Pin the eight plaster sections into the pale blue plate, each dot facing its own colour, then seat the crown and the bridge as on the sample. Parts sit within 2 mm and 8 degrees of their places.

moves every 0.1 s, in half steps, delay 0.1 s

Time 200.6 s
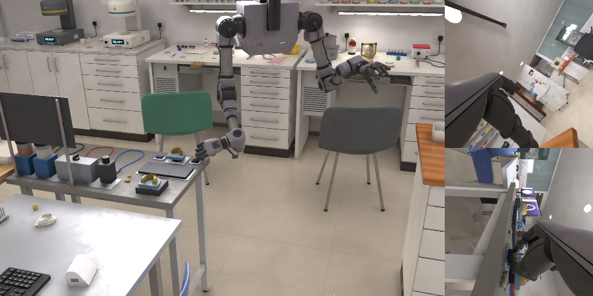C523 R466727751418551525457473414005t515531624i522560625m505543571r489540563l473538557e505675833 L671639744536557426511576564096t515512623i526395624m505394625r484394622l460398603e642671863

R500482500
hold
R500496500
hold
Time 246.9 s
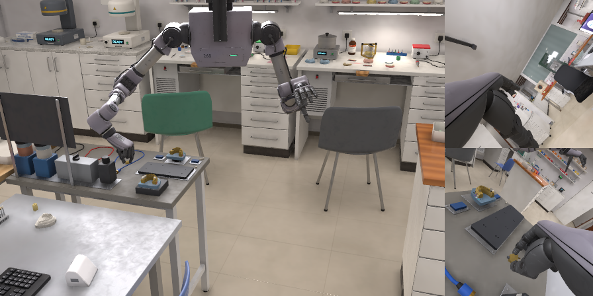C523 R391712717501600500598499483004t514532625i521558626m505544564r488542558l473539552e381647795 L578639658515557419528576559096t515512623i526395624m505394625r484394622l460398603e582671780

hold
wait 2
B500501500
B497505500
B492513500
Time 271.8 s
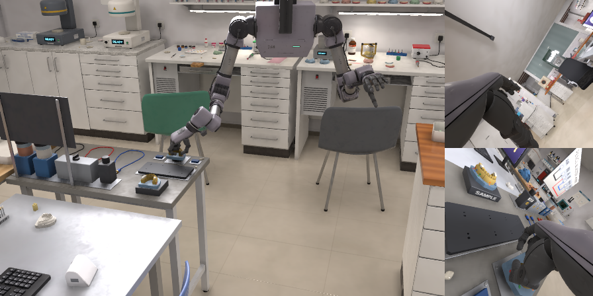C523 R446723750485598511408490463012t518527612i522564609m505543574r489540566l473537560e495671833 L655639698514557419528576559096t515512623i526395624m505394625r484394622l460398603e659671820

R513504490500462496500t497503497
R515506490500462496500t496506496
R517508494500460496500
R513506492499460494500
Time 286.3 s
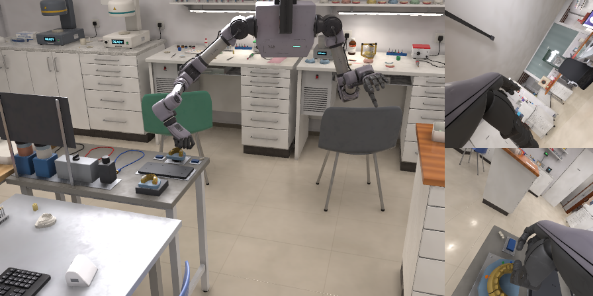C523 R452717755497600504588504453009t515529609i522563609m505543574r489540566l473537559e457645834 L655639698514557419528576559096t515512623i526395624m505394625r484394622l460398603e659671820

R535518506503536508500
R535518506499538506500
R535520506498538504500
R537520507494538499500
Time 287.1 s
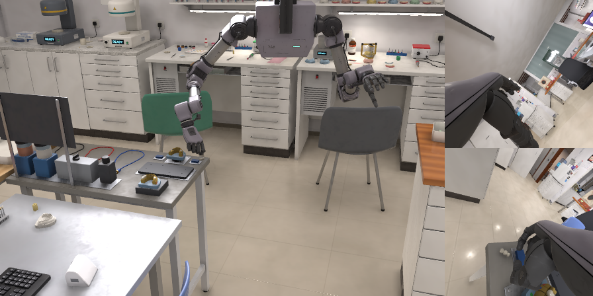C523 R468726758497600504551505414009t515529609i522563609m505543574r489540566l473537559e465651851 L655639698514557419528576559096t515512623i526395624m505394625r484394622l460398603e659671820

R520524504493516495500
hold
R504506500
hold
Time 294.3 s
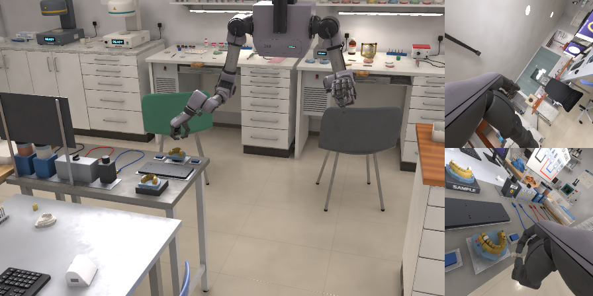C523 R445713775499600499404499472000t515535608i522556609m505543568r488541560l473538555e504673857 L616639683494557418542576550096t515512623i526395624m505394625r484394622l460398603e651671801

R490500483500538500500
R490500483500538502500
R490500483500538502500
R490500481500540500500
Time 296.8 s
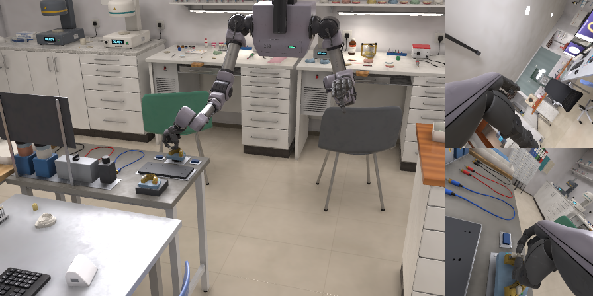C523 R436718760499600500432499573000t515535608i522556609m505543568r488541560l473538555e499662810 L616639683494557418542576550096t515512623i526395624m505394625r484394622l460398603e651671801

hold
R500504500500498502500
R502508500500498504500
R502512502
R500510500
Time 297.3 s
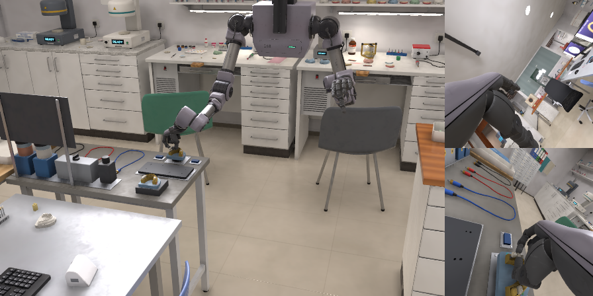C523 R436719760498600500431498572000t515535608i522556609m505543568r488541560l473538555e499662810 L616639683494557418542576550096t515512623i526395624m505394625r484394622l460398603e651671801

hold
hold
hold
hold
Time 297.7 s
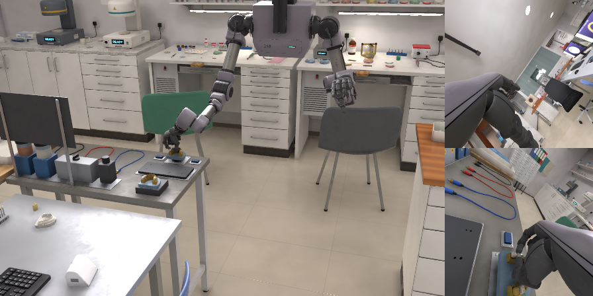C523 R436720760497600500431498572000t515535608i522556609m505543568r488541560l473538555e499662810 L616639683494557418542576550096t515512623i526395624m505394625r484394622l460398603e651671801

hold
R500500502
hold
hold
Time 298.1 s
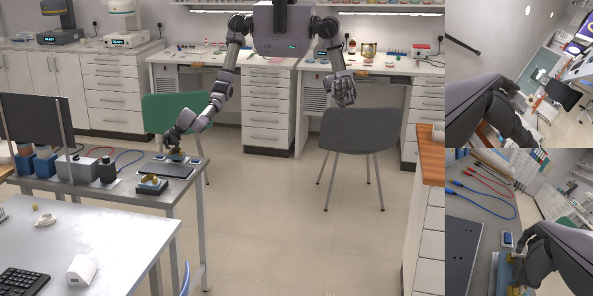C523 R436720760497600500431498572000t515535608i522556609m505543568r488541560l473538555e499662810 L616639683494557418542576550096t515512623i526395624m505394625r484394622l460398603e651671801

hold
R500504500
R500508500
hold
hold
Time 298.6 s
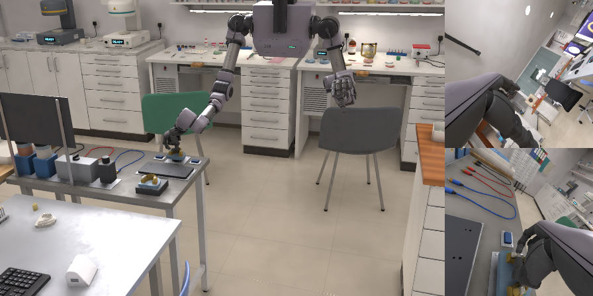C523 R436721761497600500431498572000t515535608i522556609m505543568r488541560l473538555e499662810 L616639683494557418542576550096t515512623i526395624m505394625r484394622l460398603e651671801

hold
hold
R502502500
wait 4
Rt501502500i500498500
Rt500501500i500499500
Rt500499500i500501500
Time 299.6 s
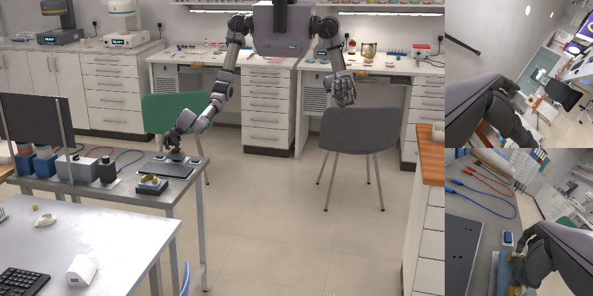C523 R436721761497600500431498572000t516535608i522556609m505543568r488541560l473538555e499662810 L616639683494557418542576550096t515512623i526395624m505394625r484394622l460398603e651671801

hold
Rt500499500i500501500
Rt500499500i500502500
Rt500496500i500504500
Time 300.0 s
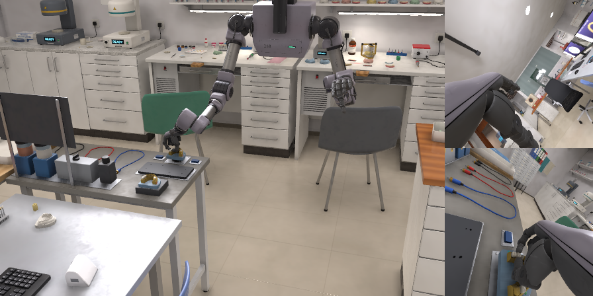C523 R436721761497600500431498572001t515534608i522557609m505543568r488541560l473538555e499662810 L616639683494557418542576550096t515512623i526395624m505394625r484394622l460398603e651671801

Rt500495500i501507500m500500502r500500502l500500501
Ri501507501m500500504r500499504l500499503
Rm500500505r500499505l500499504
Ri500500501m500500504
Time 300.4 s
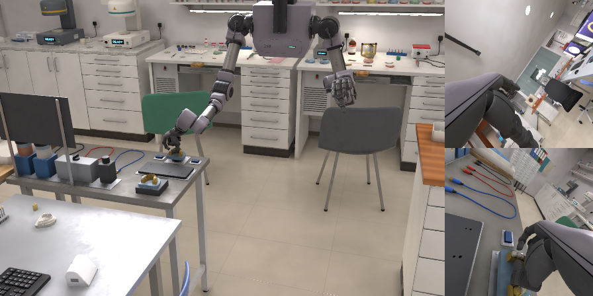C523 R436722761497600500431498572010t515529608i522564609m505543571r489540563l473538557e499662810 L616639683494557418542576550096t515512623i526395624m505394625r484394622l460398603e651671801

Rr500500502
Rl500500501
Rr500500501
hold
R498498500
R500484502
R499470506500498500500
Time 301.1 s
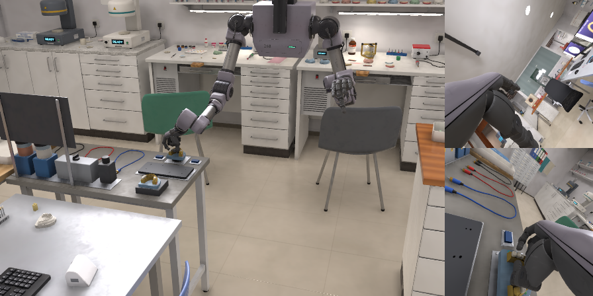C523 R436722761497600500431498572010t515529608i522564610m505543574r489540566l473537559e499662810 L616639683494557418542576550096t515512623i526395624m505394625r484394622l460398603e651671801

R499464522506490497500
R499466540513482496500
R499474558519476494500
R500482568521472495500t500499501i500502500
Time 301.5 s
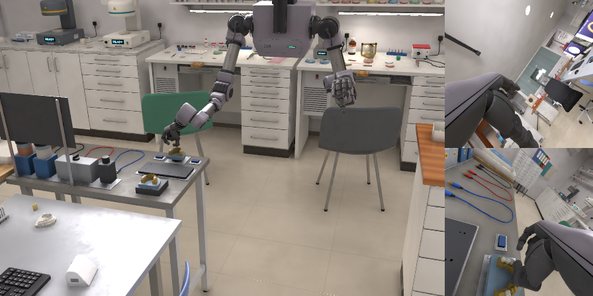C523 R436716764498600503428497569010t515529608i522564610m505543574r489540566l473537559e499665815 L616639683494557418542576550096t515512623i526395624m505394625r484394622l460398603e651671801

R499486572523470493500t500495501i500506500
R500488568521472493500t500492500i501509500
R499490560519478494500t500492501
R498492548514484498500t500495500
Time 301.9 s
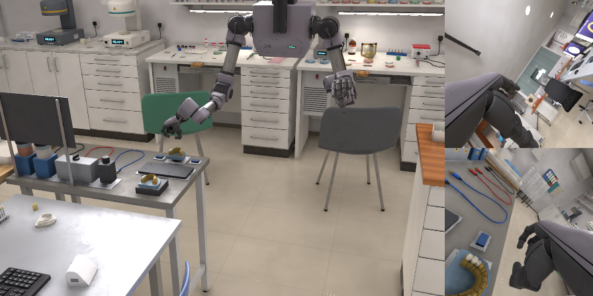C523 R436711780501598519414491550017t515524609i523569610m505543574r489540566l473537559e499669828 L616639683494557418542576550096t515512623i526395624m505394625r484394622l460398603e651670801

R501496526508490499500
hold
hold
R498500500
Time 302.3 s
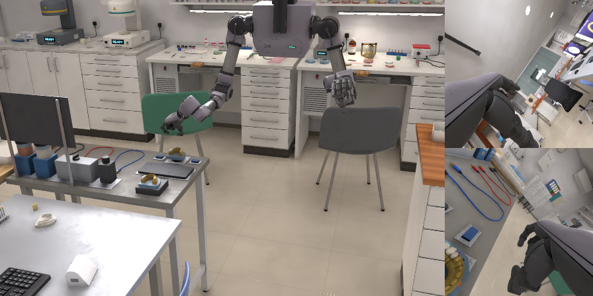C523 R436710786500597525410489542024t515519609i523573610m505543574r489540566l473537559e499670835 L616639684494557418542576550096t515512623i526395624m505394625r484394622l460398603e651671801

hold
hold
hold
hold
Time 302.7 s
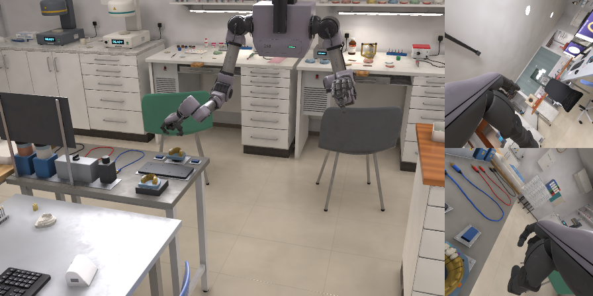C523 R436710786500597525410489543024t515519609i523573610m505543574r489540566l473537559e499670835 L616639683494557418542576550096t515512623i526395624m505394625r484394622l460398603e651671801

hold
hold
hold
hold
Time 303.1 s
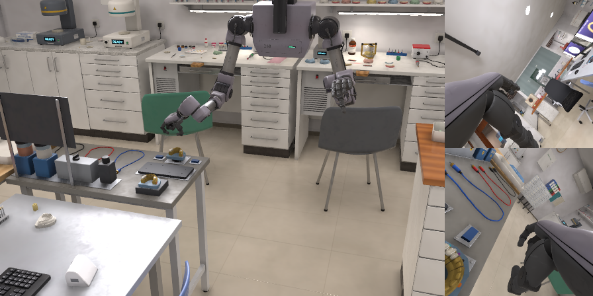C523 R436710786500597525410489543024t515519609i523573610m505543574r489540566l473537559e499670835 L616639683494557418542576550096t515512623i526395624m505394625r484394622l460398603e651671801

hold
hold
hold
hold
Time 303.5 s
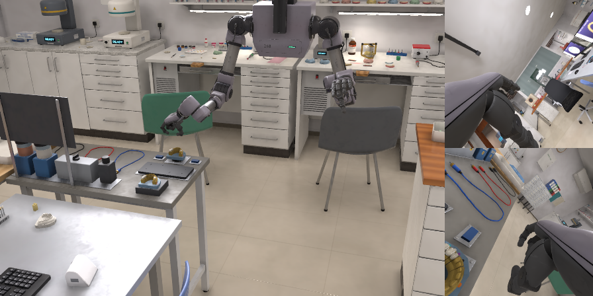C523 R436710786500597525410489543024t515519609i523573610m505543574r489540566l473537559e499670835 L616639683494557418542576550096t515512623i526395624m505394625r484394622l460398603e651671801

done
